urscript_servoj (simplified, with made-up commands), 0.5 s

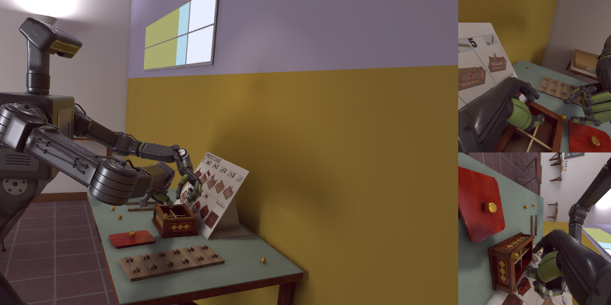R joints 70 33 -89 103 -80 33 86, 441 55 131, 53 48 -70, -67 74 0, 18, tips 15 24 124, 15 70 125, 7 44 71, -10 39 62, -22 39 56. L joints 54 44 -60 79 115 -54 -8, 513 119 138, -38 -60 -70, -83 56 -3, 34, tips 15 -22 125, 23 -71 126, 6 -71 126, -10 -40 66, -22 -39 60. Torso joints 455. Base. Camera 389 -1193 535, 21 97 -15, 98 -20 10
right: servoj([1.2201, 0.5812, -1.5573, 1.7997, -1.4044, 0.5719, 1.4962])
right: rq_move(207)
right: set_thumb([0.015, 0.024, 0.124])
right: set_index([0.015, 0.070, 0.125])
right: set_middle([0.007, 0.044, 0.071])
right: set_ring([-0.010, 0.039, 0.062])
right: set_little([-0.022, 0.039, 0.056])
left: servoj([0.9405, 0.7726, -1.0467, 1.3872, 2.0046, -0.9500, -0.1324])
left: rq_move(164)
left: set_thumb([0.015, -0.022, 0.125])
left: set_index([0.023, -0.071, 0.126])
left: set_middle([0.006, -0.071, 0.126])
left: set_ring([-0.010, -0.040, 0.066])
left: set_little([-0.022, -0.039, 0.060])
set_torso([0.455])
set_base([0.000, 0.000, 0.0000])

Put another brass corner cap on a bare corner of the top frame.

right: servoj([1.2697, 0.5889, -1.5395, 1.8310, -1.3972, 0.6011, 1.5498])
right: rq_move(206)
right: set_middle([0.007, 0.043, 0.075])
right: set_ring([-0.010, 0.040, 0.066])
right: set_little([-0.021, 0.040, 0.058])
left: set_thumb([0.015, -0.021, 0.124])
left: set_index([0.023, -0.071, 0.125])
left: set_middle([0.005, -0.071, 0.126])
left: set_little([-0.021, -0.039, 0.060])
set_base([0.000, 0.000, 0.0001])
